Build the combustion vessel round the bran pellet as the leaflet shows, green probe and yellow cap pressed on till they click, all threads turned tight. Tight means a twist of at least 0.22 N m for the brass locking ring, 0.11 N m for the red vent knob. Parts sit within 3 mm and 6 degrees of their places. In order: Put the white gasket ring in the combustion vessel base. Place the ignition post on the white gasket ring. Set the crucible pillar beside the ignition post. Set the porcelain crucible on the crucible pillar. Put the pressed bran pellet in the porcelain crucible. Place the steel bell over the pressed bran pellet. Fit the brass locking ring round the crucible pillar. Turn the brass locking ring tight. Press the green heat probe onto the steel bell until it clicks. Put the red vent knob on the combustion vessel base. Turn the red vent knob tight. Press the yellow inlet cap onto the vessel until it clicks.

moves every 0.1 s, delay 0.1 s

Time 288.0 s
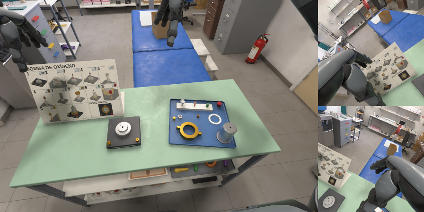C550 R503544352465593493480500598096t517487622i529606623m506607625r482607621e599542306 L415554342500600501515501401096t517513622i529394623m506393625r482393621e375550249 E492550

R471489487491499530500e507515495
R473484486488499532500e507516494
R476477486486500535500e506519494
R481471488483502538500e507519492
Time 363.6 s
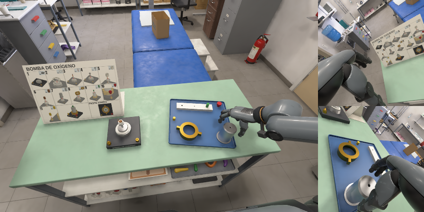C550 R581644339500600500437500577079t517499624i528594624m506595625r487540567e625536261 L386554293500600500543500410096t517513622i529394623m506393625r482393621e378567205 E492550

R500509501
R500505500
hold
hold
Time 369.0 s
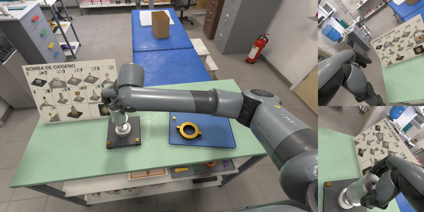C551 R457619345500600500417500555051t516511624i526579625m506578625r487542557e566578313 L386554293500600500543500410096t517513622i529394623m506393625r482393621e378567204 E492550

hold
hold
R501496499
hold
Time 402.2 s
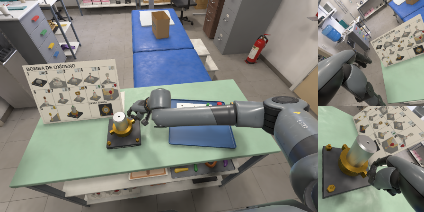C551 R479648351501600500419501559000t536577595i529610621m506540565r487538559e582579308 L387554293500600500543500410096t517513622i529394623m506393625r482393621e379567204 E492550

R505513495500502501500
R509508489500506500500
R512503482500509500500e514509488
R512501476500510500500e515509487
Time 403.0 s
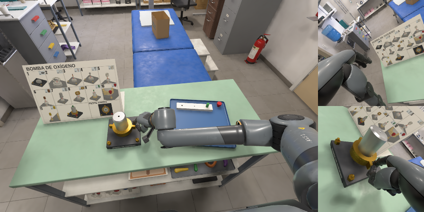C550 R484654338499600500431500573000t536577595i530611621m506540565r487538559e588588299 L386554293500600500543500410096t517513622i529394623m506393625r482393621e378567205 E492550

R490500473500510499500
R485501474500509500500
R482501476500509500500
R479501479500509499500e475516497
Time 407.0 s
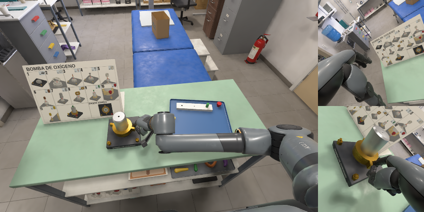C550 R484654335499600500434500575000t536577595i530611620m506540565r487538559e588594295 L386554293500600500543500410096t517513622i529394623m506393625r482393621e378567205 E492550

R486501474500509499500e485515494
R482500476500509500500e480516494
R478500479500509500500
R475501483500509499500i500499500
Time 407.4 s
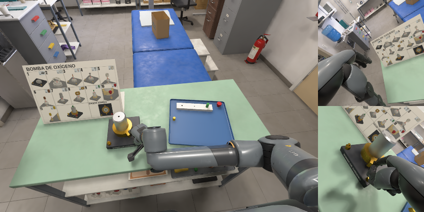C550 R478655324499600500446500584000t536577595i529610621m506540565r487538559e582601291 L386554293500600500543500410096t517513622i529394623m506393625r482393621e378567204 E492550

R473501488500510500500
R472500492500510500500
R472500497500509500500
R472500501500509500500e464505502
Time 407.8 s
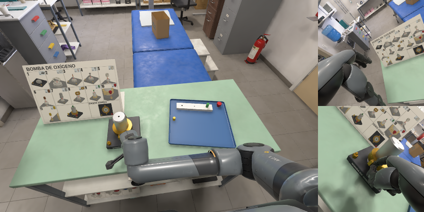C550 R467655318500600500460500592000t536577595i529609621m506540565r487538559e568608289 L386554293500600500543500410096t517513622i529394623m506393625r482393621e378567205 E492550

R473500505500509500500i500501500e465502502
R476500508500508500500e468500501
R485500506500505500500i500502500
Ri500502499
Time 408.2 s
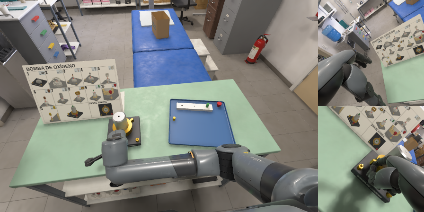C550 R456655320500600500473500596000t536577595i529609621m506540565r487538559e553609289 L386554293500600500543500410096t517513622i529394623m506393625r482393621e379567205 E492550

hold
hold
hold
R518493495500494500500
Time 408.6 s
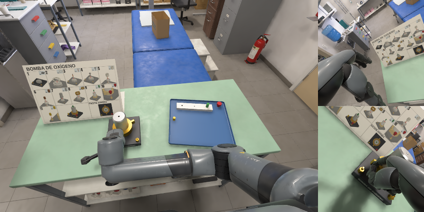C550 R454655320500600500474500597000t536577595i530610620m506540565r487538559e552609289 L386554293500600500543500410096t517513622i529394623m506393625r482393621e378567205 E492550

R536486491500487500500
R545484497500484500500e557489505
R547485507500484500500i500499500e557481507
R543490519500484500500e552476506
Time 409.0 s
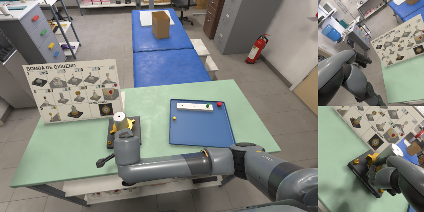C550 R467650319500600500460500591000t536577595i530611620m506540565r487538559e568607290 L387554293500600500543500410096t517513622i529394623m506393625r482393621e379567205 E492550

R536497529500484500500e544473506
R526499537500484500500
R517499542499484500500
R505499544499484500500
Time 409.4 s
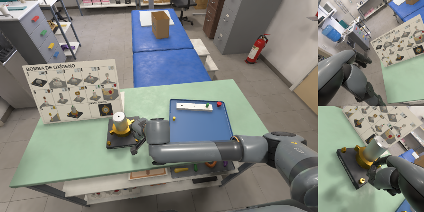C550 R482648330500600501439499579000t536577595i529609620m506540565r487538559e587596294 L386554293500600500543500410096t517513622i529394623m506393625r482393621e378567205 E492550

R496499543500485500500
R488499535500487500500
R484501526500489500500
R489508513
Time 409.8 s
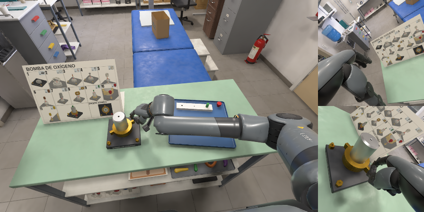C551 R481648348500600500422500563000t536577595i529609620m506540565r487538559e584587302 L386554293500600500543500410096t517513622i529394623m506393625r482393621e378567204 E492550

R497515503
R503516498
R506513495500502500500e503505495
R509508488500505500500e509507491
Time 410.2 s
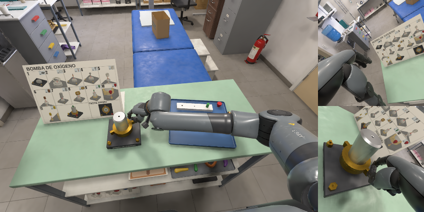C550 R479653351500600500419500559000t536577595i529610620m506540565r487538559e581588304 L387554293500600500543500410096t517513622i529394623m506393625r482393621e379567205 E492550

R512503481500508500500e514510485
R512501476500510500500i500499501e514512482
R509501474501510500500e511512483
R504501472501510500500i500498501
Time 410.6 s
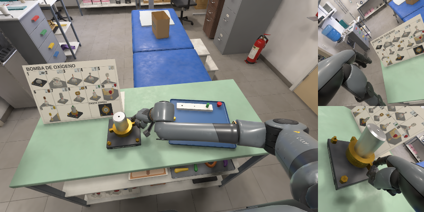C551 R483655344500600500426500567000t536577595i530611620m506540565r487538559e586592298 L386554293500600500543500410096t517513622i529394623m506393625r482393621e379567204 E492550

R500501472500510500500i500499501
R494500472499510500500
R489500473500509500500
R485500474500509499500i500499500
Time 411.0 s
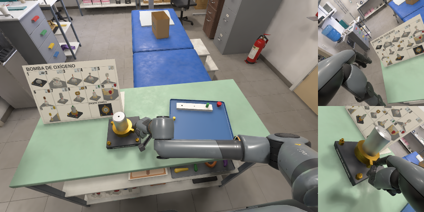C550 R483655332499600500438500578000t536577595i530611621m506540565r487538559e587598291 L386554293500600500543500410096t517513622i529394623m506393625r482393621e378567204 E492550

R482501476500510499500
R478501479500509500500
R476501484500509500500e472513498
R473500488500509500500
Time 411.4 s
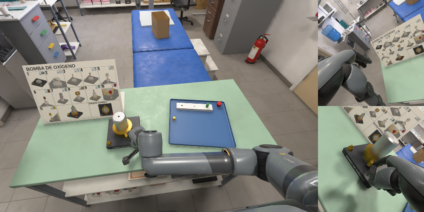C550 R476655322500600500450499586000t536577595i530610621m506540565r487538559e579606287 L386554293500600500543500410096t517513622i529394623m506393625r482393621e378567205 E492550

R472500492500509500500
R471500497500509500500
R472500501500509500500
R473500505500510500500
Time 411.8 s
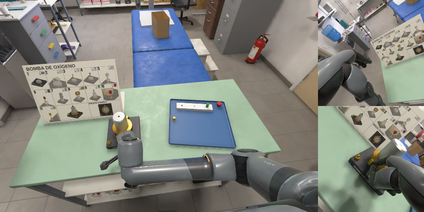C550 R464655318500600500463500593000t536577595i529609621m506540565r487538559e564611286 L386554293500600500543500410096t517513622i529394623m506393625r482393621e378567205 E492550

R476500508500509500500
R486500506500505500500i500501500
R496500503
hold
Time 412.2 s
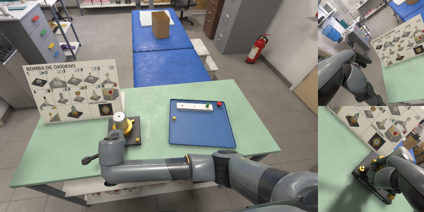C550 R455655320500600500474500597000t536577595i529609621m506540565r487538559e552612285 L387554293500600500543500410096t517513622i529394623m506393625r482393621e379567205 E492550

hold
Ri500501499
hold
R509496496500497500500e513498503
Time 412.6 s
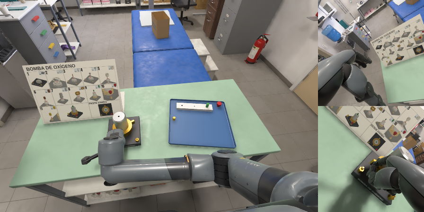C550 R454655321500600500474500597000t536577595i529610621m506540565r487538559e551612286 L386554293500600500543500410096t517513622i529394623m506393625r482393621e378567205 E492550

R526490491500490500500e535497504
R540485493500485500500e551494504
R546484502500484500500e556488504
R545487513500484500500e554481505
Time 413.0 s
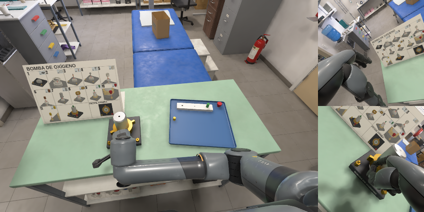C550 R464651318500600500462500593000t536577595i530610620m506540565r487538559e565610287 L387554293501600500543500410096t517513622i529394623m506393625r482393621e379567205 E492550

R540494524499484500500e548476507
R531498534499484499500e537474510
R522500541500485499500e524473514
R511500544500485500500e511474519
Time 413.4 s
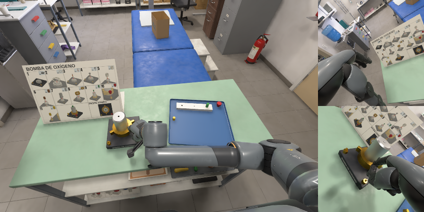C550 R481648328500600500441500581000t536577595i530610620m506540565r487538559e585600290 L386554293500600500543500410096t517513622i529394623m506393625r482393621e378567205 E492550

R500499544500484501500 L500500500
R491498539500485501500
R485499531500488500500
R486504520500492500500
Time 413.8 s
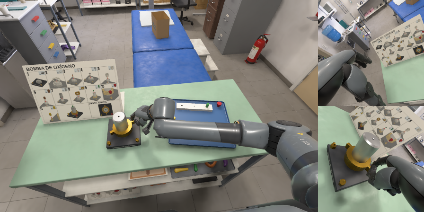C550 R482648346500600500424500565000t536577595i530610620m506540565r487538559e585591299 L386554293500600500543500410096t517513622i529394623m506393625r482393621e378567204 E492550

R493512508500496500500
R500516500
R504515496500502500500
R507510492500505501500
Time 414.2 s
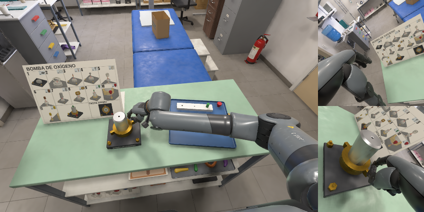C550 R479652351500600500419501558000t536577595i530610620m506540565r487538559e581590302 L386554293500600500543500410096t517513622i529394623m506393625r482393621e379567204 E492550

R511505485500507501500
R512502478501509500500
R511501474500510499500i500499501
R507501473500510500500i500498501
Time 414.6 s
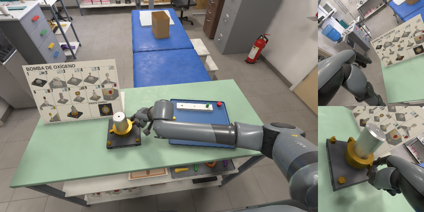C551 R483655345500600500425500566000t536577595i530612620m506540565r487538559e585594296 L386554293500600500543500410096t517513622i529394623m506393625r482393621e379567204 E492550

R502501472500510500500e504512485
R497501472500510499500i500497501
R492501472500509499500
R487501473500509500500
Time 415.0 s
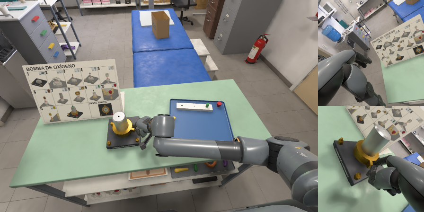C550 R484655333500600500436500577000t536577595i530611620m506540565r487538559e586600289 L386554293500600500543500410096t517513622i529394623m506393625r482393621e378567205 E492550

R483500475500509500500i500498501
R480500478500510500500
R477501481500510500500
R475501485500509499500
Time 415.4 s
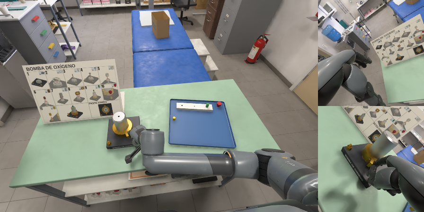C550 R477655323499600500448499586000t536577595i529609621m506540565r487538559e579608284 L386554293500600500543500410096t517513622i529394623m506393625r482393621e378567205 E492550

R473500490500509499500e467509500
R471500495500509500500e466506501
R471500499500509500500i500501500e465505501
R472500503500509500500
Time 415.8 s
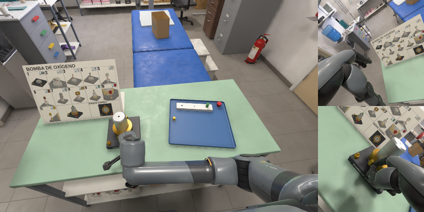C550 R466656318500600500461500592000t536577595i529608621m506540565r487538559e565612283 L386554293500600500543500410096t517513622i529394623m506393625r482393621e378567205 E492550

R474500507500509500500
R481500508500507500500i500502499
R491500504
R499500501500501501500
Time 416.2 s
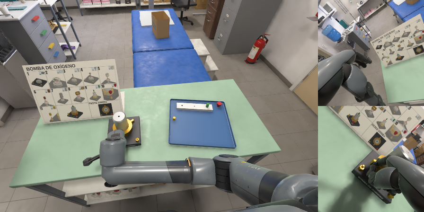C550 R455656320501600500474500596000t536577595i529609621m506540565r487538559e551613283 L386554293500600500543500410096t517513622i529394623m506393625r482393621e379567205 E492550

hold
Ri500501499
hold
R502499499500499500500
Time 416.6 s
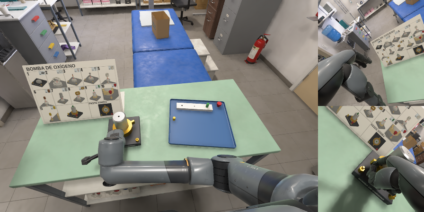C550 R454656320500600500475500597000t536577595i530610620m506540565r487538559e551613283 L386554293500600500543500410096t517513622i529394623m506393625r482393621e378567205 E492550

R517493495500493500500i500500501
R534486491500487500500i500499501
R545484497500485500500e555491505
R546485507500484500500
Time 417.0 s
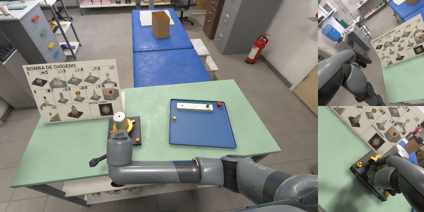C550 R462653318500600500465500594000t536577595i530611621m506540565r487538559e561613283 L387554293501600500543500410096t517513622i529394623m506393625r482393621e379567204 E492550

R542491519500484499500
R535497529500484499500
R526499537500484500500
R517499542499484500500
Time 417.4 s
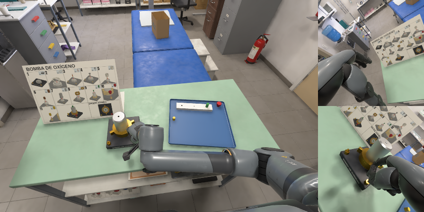C550 R480649326500600501444500583000t536577595i529610621m506540565r487538559e582605286 L386554293500600500543500410096t517513622i529394623m506393625r482393621e378567205 E492550

R506499545499484500500e505474526
R495499543500485500500e494477528
R487499535500487500500
R484501526500489501500
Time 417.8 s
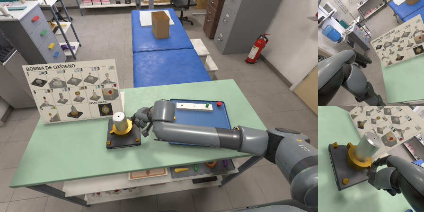C550 R483648344500600500425500567000t536577595i529610621m506540565r487538559e585594296 L386554293500600500543500410096t517513622i529394623m506393625r482393621e378567205 E492550

R490507513
R498514503
R502516498
R505514495500502500500
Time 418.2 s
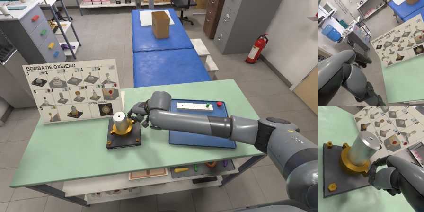C551 R479652351500600500419500559000t536577595i529610621m506540565r487538559e580593300 L386554293500600500543500410096t517513622i529394623m506393625r482393621e379567204 E492550

R509508488500506500500
R512503482500509500500
R512501477501509500500
R509500473500509500500
